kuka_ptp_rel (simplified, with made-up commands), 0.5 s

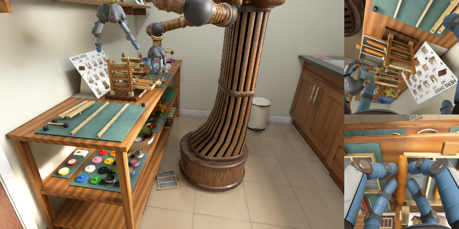R joints 21 76 -93 122 74 -97 69, 484 47 944, 4 -3 -100, 86 52 2, 26, tips 0 -23 177, 25 2 178, 2 23 178, -22 -2 177. L joints 66 90 -71 96 103 -98 -91, 675 405 1181, 5 -25 -97, 56 81 -18, 180, tips 0 100 179, 146 0 157, 0 -99 179, -145 0 158. Torso joints 334. Base. Camera 427 1475 1302, -3 -90 -44, -100 4 0

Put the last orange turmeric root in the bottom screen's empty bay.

R: PTP_REL {A1 -2.74, A2 -0.44, A3 -0.29, A4 -8.50, A5 -1.27, A6 2.44, A7 -5.30}
R: GRIP(10.8)
R: SET_index({index_x 0.9, index_y -1.1, index_z 0.4})
L: PTP_REL {A1 -0.01, A2 0.04, A3 0.02, A4 0.11, A5 0.02, A6 0.01, A7 0.12}
L: GRIP(179.8)
